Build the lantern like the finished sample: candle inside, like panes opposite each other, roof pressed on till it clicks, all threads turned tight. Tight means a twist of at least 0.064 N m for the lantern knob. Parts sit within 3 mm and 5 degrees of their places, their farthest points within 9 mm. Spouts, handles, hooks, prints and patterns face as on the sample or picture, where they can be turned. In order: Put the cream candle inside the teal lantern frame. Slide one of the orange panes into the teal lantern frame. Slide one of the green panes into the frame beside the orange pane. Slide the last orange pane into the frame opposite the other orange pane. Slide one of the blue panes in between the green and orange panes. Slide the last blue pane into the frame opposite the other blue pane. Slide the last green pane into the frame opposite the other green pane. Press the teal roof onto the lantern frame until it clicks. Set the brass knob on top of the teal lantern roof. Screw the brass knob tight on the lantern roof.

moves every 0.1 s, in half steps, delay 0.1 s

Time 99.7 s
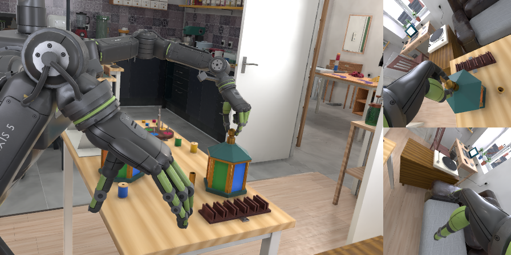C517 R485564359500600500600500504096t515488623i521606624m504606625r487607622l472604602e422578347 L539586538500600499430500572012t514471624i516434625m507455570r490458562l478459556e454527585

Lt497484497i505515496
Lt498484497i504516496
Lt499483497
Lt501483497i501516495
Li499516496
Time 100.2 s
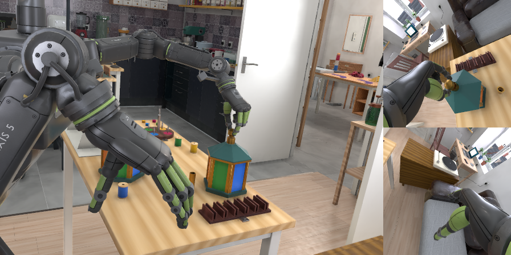C517 R485564359500600500600500504096t515488623i521606624m504606625r487607622l472604602e422578347 L539586538500600499430500572007t505468624i525436626m507455570r490458562l478459556e454527585

Lt497498500i503503500
Lt495501500i503499500
Lt496503500i503498499
Lt500505500i500496499
Lt507508500i493493500
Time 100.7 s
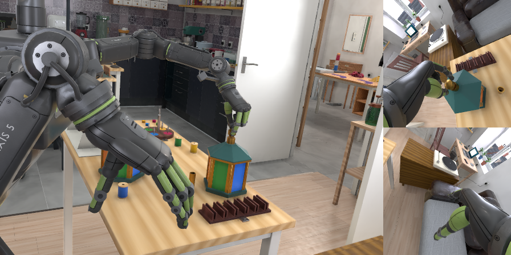C517 R485564359500600500600500504096t515488623i521606624m504606625r487607622l472604602e422578347 L539586538500600500430500572004t498466624i531438625m507455570r490458562l478459556e454527585

Lt514509500i487492500
Lt515507500i485494500
Lt510501500i490500500
Lt505492499i496508499
Lt502485497i500515497
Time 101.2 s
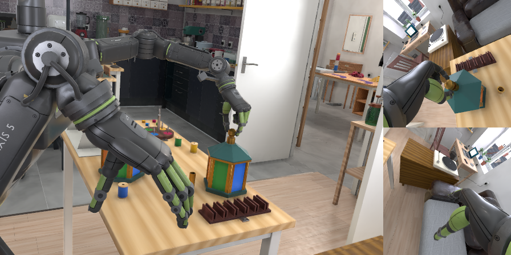C517 R485564359500600500600500504096t515488623i521606624m504606625r487607622l472604602e422578347 L539586538500600499430500572018t513475624i516430625m507455570r490458562l478459556e454527585

Lt499485497i502515497
Lt498487497
Lt498487497i504514497
Lt498486497i504514496
Lt497485497i504515496
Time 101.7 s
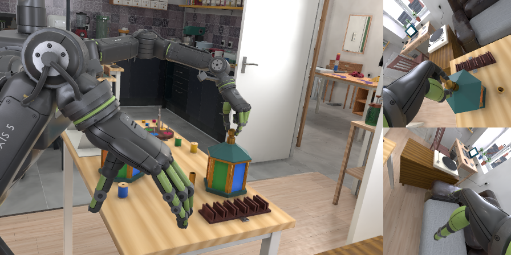C517 R485564359500600500600500504096t515488623i521606624m504606625r487607622l472604602e422578347 L539586538500600499430500572011t512471624i516434625m507455570r490458562l478459556e454527585

Lt498484497i504515496
Lt499483497i503516496
Lt500483497i502516495
Lt502483497i499516495
Lt497497500i503504499
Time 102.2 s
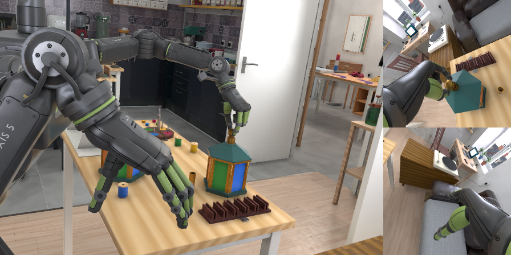C517 R485564359500600500600500504096t515488623i521606624m504606625r487607622l472604602e422578347 L539586538500600499430500572006t504467624i526437626m507455570r490458562l478459556e454527585

Lt496501501i503501500
Lt496504501i504499500
Lt498504500i501497500
Lt504507500i496494500
Lt512508500i489492500
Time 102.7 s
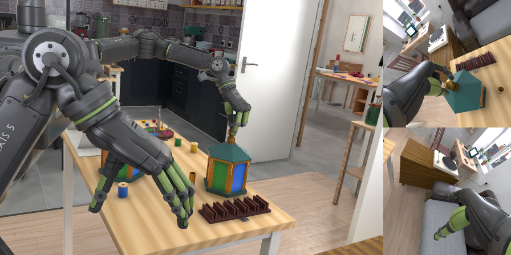C517 R485564359500600500600500504096t515488623i521606624m504606625r487607622l472604602e422578347 L539586538500600500430500572006t497467625i532438625m507455570r490458562l478459556e455527585

Lt516508500i486493500
Lt513503499i488498499
Lt507496499i494505499
Lt503488498i499512498
Lt502485497i501515497
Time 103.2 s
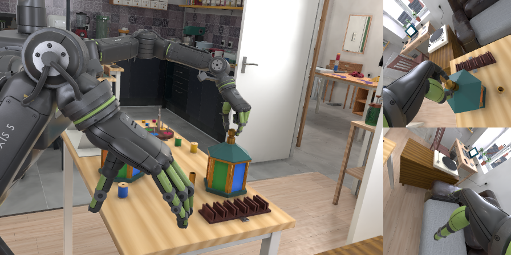C517 R485564359500600500600500504096t515488623i521606624m504606625r487607622l472604602e422578347 L539586538500600499430500572016t514474624i516431625m507455570r490458562l478459556e454527585

Lt498486497i502514497
Li503514496
Lt497486496
Lt497485496i504515496
Lt497484497i504515496
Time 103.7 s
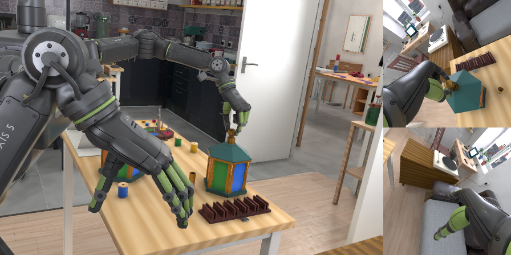C517 R485564359500600500600500504096t515488623i521606624m504606625r487607622l472604602e422578347 L539586538500600499430500572011t512471624i517434625m507455570r490458562l478459556e454527585

Lt498483497i504516496
Lt499483497i502516496
Lt501483498i500516496
Lt503484498i499516496
Lt497499500i503502500
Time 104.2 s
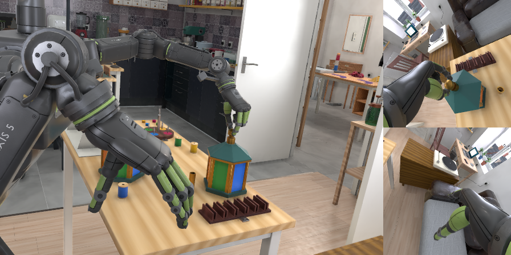C517 R485564359500600500600500504096t515488623i521606624m504606625r487607622l472604602e422578347 L539586538500600499430500572005t502466624i526438625m507455570r490458562l478459556e454527585

Lt496502500i505499500
Lt497504500i503497499
Lt501506500i498495499
Lt509508500i492492500
Lt514508500i486492500
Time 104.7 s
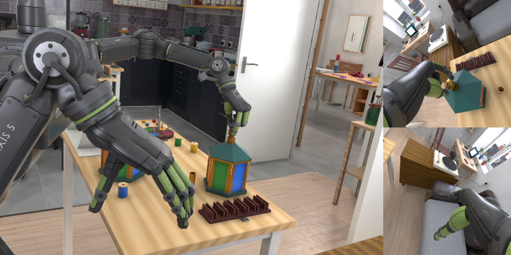C517 R486564359500600500600500504096t515488623i521606624m504606625r487607622l472604602e422578347 L539586538500600499430500572007t498468624i531437625m507455570r490458562l478459556e455527585

Lt514506500i486495500
Lt509499499i491502499
Lt505490498i497510498
Lt503484497i501515497
Lt499486497i502515497
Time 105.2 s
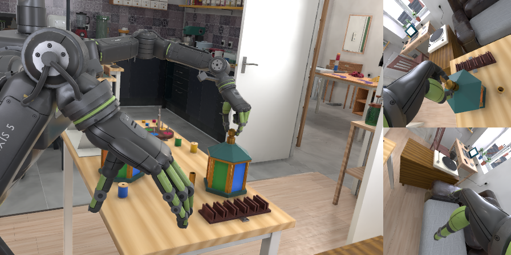C517 R485564359500600500600500504096t515488623i521606624m504606625r487607622l472604602e422578347 L539586538500600499430500572014t514473624i515432624m507455570r490458562l478459556e454527585

Lt498487497i503514497
Lt497487497
Lt497486497i504515496
Lt498485497i504515496
Lt498484497i504515496
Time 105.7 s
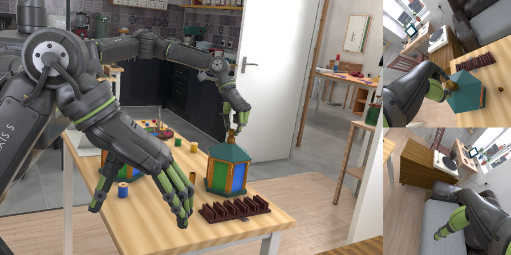C517 R485564359500600500600500504096t515488623i521606624m504606625r487607622l472604602e422578347 L539586538500600499430500572011t510471624i518434625m507455570r490458562l478459556e454527585

Lt499483497i503516496
Lt501483498i502516496
Lt502483498i500516496
Lt497498500i503503500
Lt496501500i504500500
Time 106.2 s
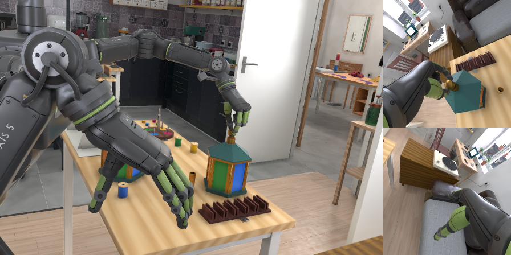C517 R485564359500600500600500504096t515488623i521606624m504606625r487607622l472604602e422578347 L539586538500600499430500572003t502465624i528439625m507455570r490458562l478459556e454527585

Lt496503500i504498500
Lt499504500i501497499
Lt506507500i495493500
Lt513508500i488492500
Lt515507500i485493500
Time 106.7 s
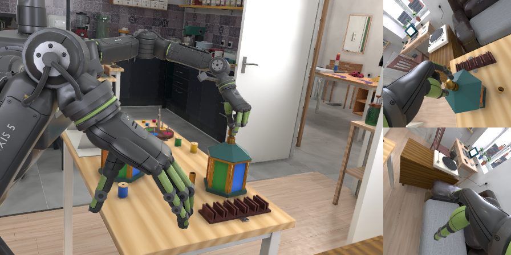C517 R485564359500600500600500504096t515488623i521606624m504606625r487607622l472604602e422578347 L539586538500600499430500572008t499469624i530436625m507455570r490458562l478459556e454527585

Lt512502499i489499499
Lt507494499i495507499
Lt503487497i500514497
Lt501485497i501515497
Lt498487497i502514497
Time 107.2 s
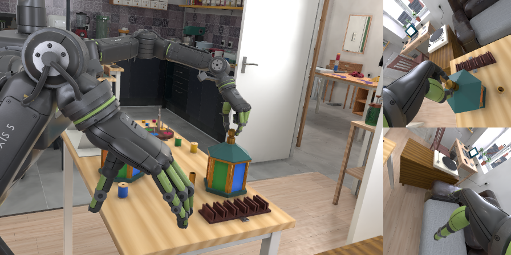C517 R485564359500600500600500504096t515488623i521606624m504606625r487607622l472604602e422578347 L539586538500600499430500572013t515472624i516433625m507455570r490458562l478459556e454527585

Lt497487497
Lt497486497i504514496
Lt497485497i504515496
Lt498484497i505515496
Lt498483497i503516496
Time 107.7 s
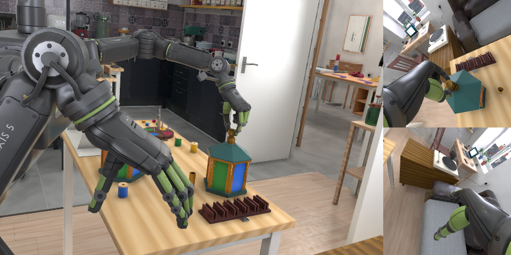C517 R485564359500600500600500504096t515488623i521606624m504606625r487607622l472604602e422578347 L539586538500600499430500572011t510471624i519434625m507455570r490458562l478459556e454527585

Lt499483497i502516496
Lt501483498i500516496
hold
Lt497499500i504502499
Lt496502500i505499500
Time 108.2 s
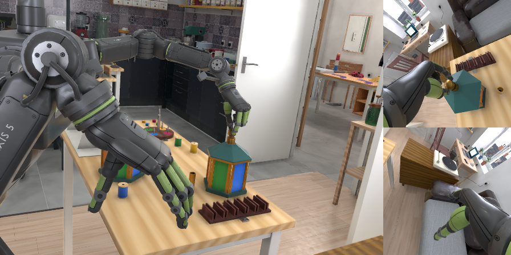C517 R485564359500600500600500504096t515488623i521606624m504606625r487607622l472604602e422578347 L539586538500600499430500572003t501465625i528439626m507455570r490458562l478459556e454527585

Lt497503500i503497500
Lt502506500i497494500
Lt510508500i490492500
Lt515508500i486493500
Lt513505499i487497499
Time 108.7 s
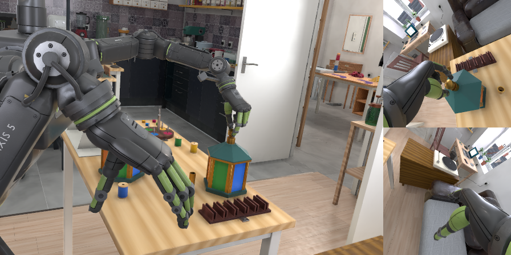C517 R485564359500600500600500504096t515488623i521606624m504606625r487607622l472604602e422578347 L539586538500600499430500572011t502470625i528433625m507455570r490458562l478459556e454527585

Lt508498499i493504499
Lt504489498i498511498
Lt502485497i501515497
Lt499486497i502515497
Lt498487497
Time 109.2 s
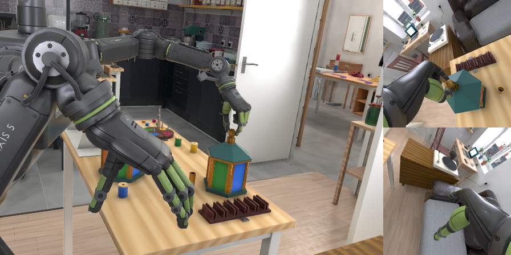C517 R485564359500600500600500504096t515488623i521606624m504606625r487607622l472604602e422578347 L539586538500600499430500572012t515471624i515433625m507455570r490458562l478459556e454527585

Lt497486497i503514496
Lt497485497i504514496
Lt498484497i505515496
Lt498483497i504515496
Lt500483497i503516496
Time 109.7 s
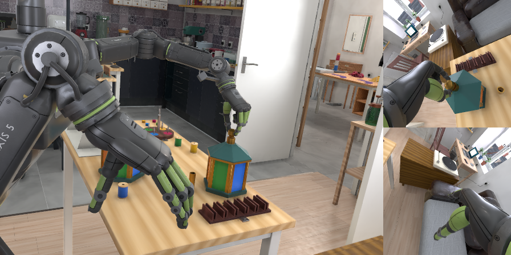C517 R485564359500600500600500504096t515488623i521606624m504606625r487607622l472604602e422578347 L539586538500600499430500572010t508470624i520434625m507455570r490458562l478459556e454527585

Lt501483497i501516495
Li499516495
Lt497498500i503503500
Lt496501500i504500500
Lt496503500i504498500
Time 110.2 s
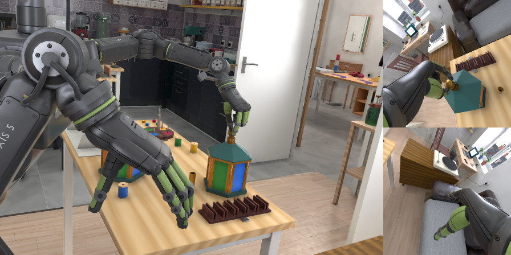C517 R485564359500600500600500504096t515488623i521606624m504606625r487607622l472604602e422578347 L539586538500600499430500572003t501465624i529439625m507455570r490458562l478459556e454527585

Lt500505500i500496499
Lt507508500i493493500
Lt513508500i486492500
Lt515506500i486494500
Lt510500499i490500499
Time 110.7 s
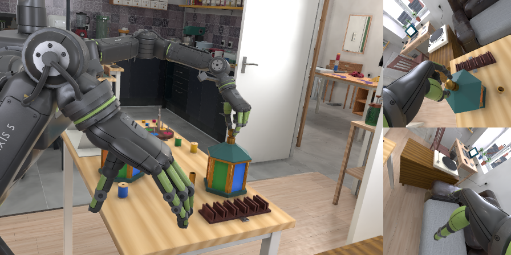C517 R485564359500600500600500504096t515488623i521606624m504606625r487607622l472604602e422578347 L539586538500600499430500572014t505473624i525432625m507455570r490458562l478459556e454527585

Lt505492499i496509499
Lt502486497i500515497
Lt499486497i502515497
Lt498487497
Lt498486497i503514496
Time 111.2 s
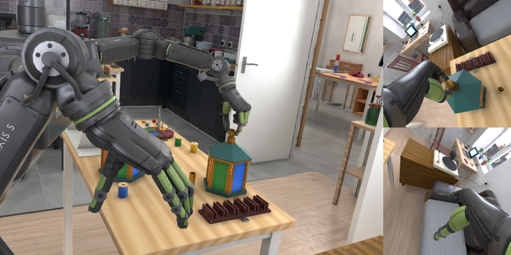C517 R485564359500600500600500504096t515488623i521606624m504606625r487607622l472604602e422578347 L539586538500600499430500572012t514471624i515433625m507455570r490458562l478459556e454527585

Lt498486497i504514496
Lt498485497i505515496
Lt498484497
Lt499483497i503516496
Lt500483498i501516496
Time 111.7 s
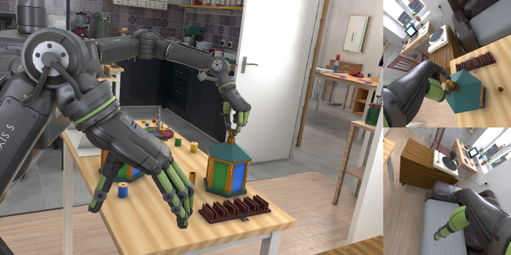C517 R485564359500600500600500504096t515488623i521606624m504606625r487607622l472604602e422578347 L539586538500600499430500572009t507469624i522435625m507455570r490458562l478459556e454527585

Li500516496
Lt497497500i503504500
Lt496500500i503501500
Lt495502500i504499499
Lt498503500i501497499
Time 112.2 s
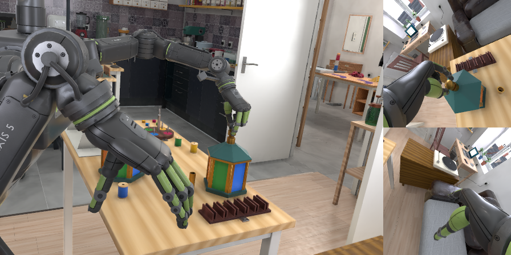C517 R485564359500600500600500504096t515488623i521606624m504606625r487607622l472604602e422578347 L539586538500600500430500572004t500466624i530439626m507455570r490458562l478459556e454527585

Lt504507500i496494500
Lt512508500i489492500
Lt516508500i486493500
Lt513503499i488498499
Lt507496499i494505499
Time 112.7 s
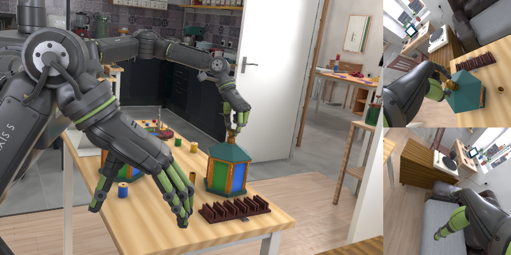C517 R485564359500600500600500504096t515488623i521606624m504606625r487607622l472604602e422578347 L539586538500600499430500572016t508474625i522431625m507455570r490458562l478459556e454527585

Lt503488497i499512498
Lt502485497i501515497
Lt498486497i502514497
Li503514497
Lt497486497
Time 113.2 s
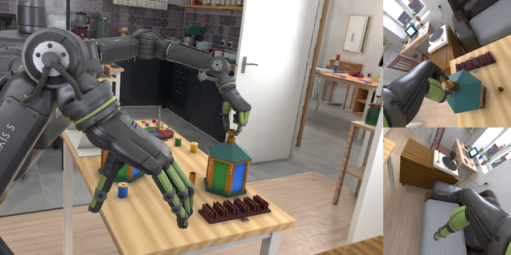C517 R485564359500600500600500504096t515488623i521606624m504606625r487607622l472604602e422578347 L539586538500600499430500572012t514471624i515434625m507455570r490458562l478459556e454527585

Lt497485497i504515496
Lt498484497i504515496
Lt498483497i504516496
Lt500483497i503516496
Lt501483497i501516495
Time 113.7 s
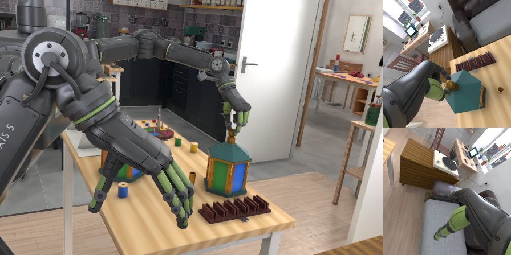C517 R485564359500600500600500504096t515488623i521606624m504606625r487607622l472604602e422578347 L539586538500600499430500572009t506469624i523435626m507455570r490458562l478459556e454527585

Li499516495
Lt497499500i503502500
Lt496502500i504499500
Lt496504500i503497500
Lt501506500i498495499
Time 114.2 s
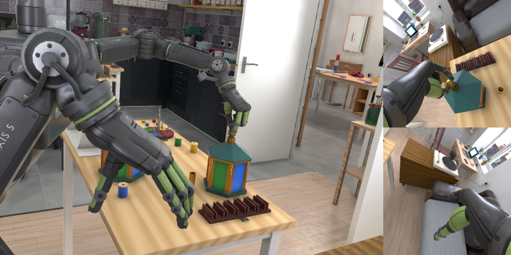C517 R485564359500600500600500504096t515488623i521606624m504606625r487607622l472604602e422578347 L539586538500600499430500572003t500465624i531439625m507455570r490458562l478459556e454527585

Lt508508500i491492500
Lt515508500i486492500
Lt514506500i486495500
Lt510499499i492502499
Lt504491498i497510498
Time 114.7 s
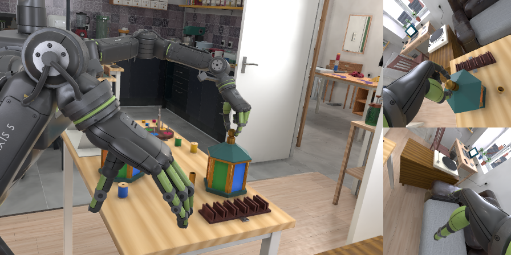C517 R485564359500600500600500504096t515488623i521606624m504606625r487607622l472604602e422578347 L539586538500600499430500572017t511475624i519430625m507455570r490458562l478459556e454527585

Lt502485497i501515497
Lt498486497i502515497
hold
Lt497486497i503514496
Lt498486497i504514496
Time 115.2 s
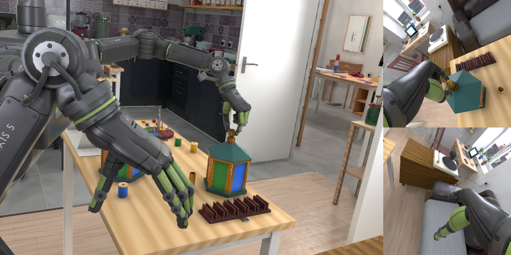C517 R485564359500600500600500504096t515488623i521606624m504606625r487607622l472604602e422578347 L539586538500600499430500572012t513471624i516434625m507455570r490458562l478459556e454527585

Lt497485497i504515496
Lt498484497i504515496
Lt499483497i503516496
Lt500483498i502516496
Lt502483498i500516496
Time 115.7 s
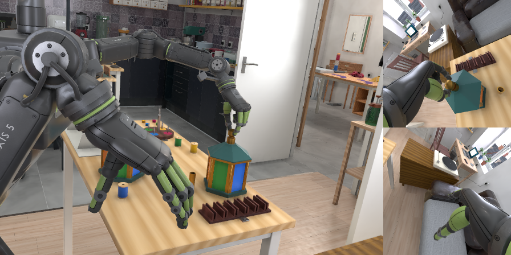C517 R485564359500600500600500504096t515488623i521606624m504606625r487607622l472604602e422578347 L539586538500600499430500572008t505468624i524436625m507455570r490458562l478459556e454527585

Lt497497500i503503500
Lt496501500i503500500
Lt496503500i503498500
Lt499505500i500496499
Lt506507500i495493500
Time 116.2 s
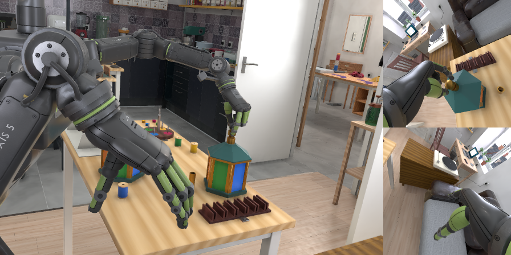C517 R485564359500600500600500504096t515488623i521606624m504606625r487607622l472604602e422578347 L539586538500600500430500572004t498466624i531438625m507455570r490458562l478459556e455527585

Lt513508500i488492500
Lt515507500i485494500
Lt511502500i489499500
Lt506494499i495507499
Lt503487497i500514497
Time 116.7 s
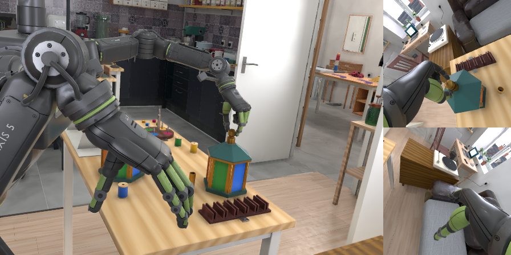C517 R485564359500600500600500504096t515488623i521606624m504606625r487607622l472604602e422578347 L539586538500600499430500572017t513475624i517430625m507455570r490458562l478459556e454527585

Lt502485497i501515497
Lt498487497i502514497
Lt498487497i503514497
Lt497486497i504514496
Lt498485497i505515496
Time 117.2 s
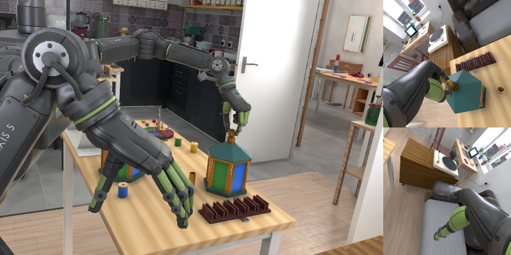C517 R485564359500600500600500504096t515488623i521606624m504606625r487607622l472604602e422578347 L539586538500600499430500572012t513471624i516434625m507455570r490458562l478459556e454527585

Lt498484497
Lt499483497i504516496
Lt500483497i502516495
Lt502483497i501516495
Li498515496
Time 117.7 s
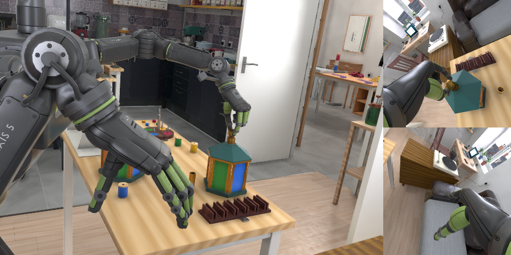C517 R485564359500600500600500504096t515488623i521606624m504606625r487607622l472604602e422578347 L539586538500600499430500572006t504467624i526437626m507455570r490458562l478459556e454527585

Lt504492500i498509498
Lt499499500i500502499
Lt495503500i503498499
Lt497504500i502497500
Lt503508500i496494500
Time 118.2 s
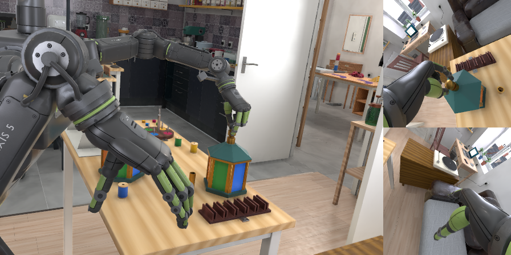C517 R485564359500600500600500504096t515488623i521606624m504606625r487607622l472604602e422578347 L539586538500600499430500572003t499465624i530439625m507455570r490458562l478459556e454527585

Lt511509500i489492500
Lt516508500i486493500
Lt499499500i501501500
Lt502501501i499500501m500501502r500501501l500500501
Lt505502500i496499500m500501504r500500502l500502503
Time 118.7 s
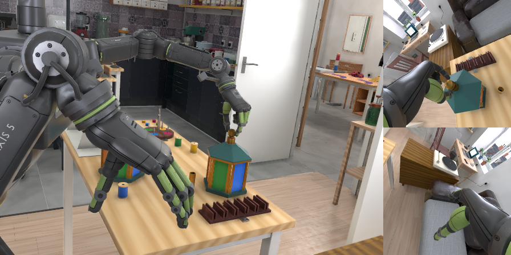C517 R485564359500600500600500504096t515488623i521606624m504606625r487607622l472604602e422578347 L539586538500600499430500572017t510475624i520430625m507455570r490458562l478459556e454527585

hold
Lt506490499i494502499r500501503
Lt502493500i497503500
Li499504500
Lt501498499i500499500
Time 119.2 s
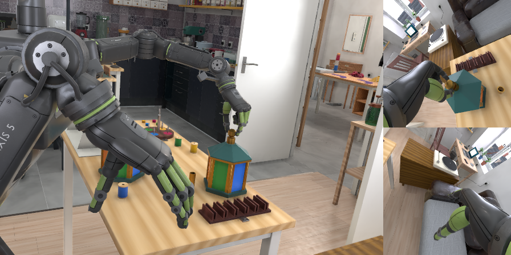C517 R485564359500600500600500504096t515488623i521606624m504606625r487607622l472604602e422578347 L539586538500600499430500572013t515471625i515431625m507456574r490459566l478461559e454527585

Lt501494498i501504499r500500499
Lt501489497i501508498m500500497r500500497l501499498
Lt501487496i501511497
Lm500500497r500500497l501499497
Lm500500497r500500497
Lt501488497m500500497l500500498
Lm500500497r500500497l500500498
Lm500500497r500500497l500500498
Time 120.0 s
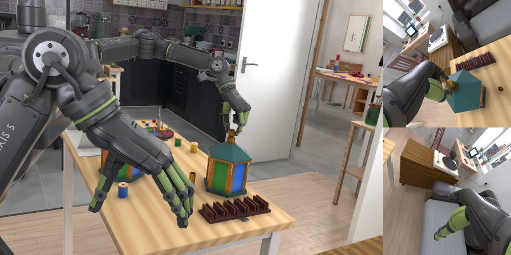C517 R485564359500600500600500504096t515488623i521606624m504606625r487607622l472604602e422578347 L539586538500600499430500572011t515470624i515433625m507456569r490460562l479460556e454527585

hold
Lm500500497r500499497l500499498
hold
Lm500500497l500499498
Lm500499498r499499499l500499498
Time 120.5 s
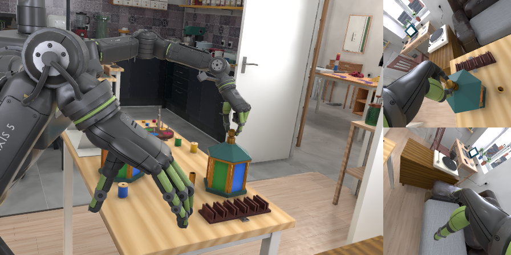C517 R485564359500600500600500504096t515488623i521606624m504606625r487607622l472604602e422578347 L539586538500600499430500572011t515471624i515433625m507456565r491459557l479459553e454527585

hold
hold
Lr500499499
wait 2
Lt501492498i501508498m500500501r500501501l500500501
Lt500503500i500497500m500500502r500501502
Lt500505500i500495500m500500503r500501503l500501502
Lr500500503l501501502
Lt501502500i499497500m500500502l501501502
Lt502501500m500500502r500500502
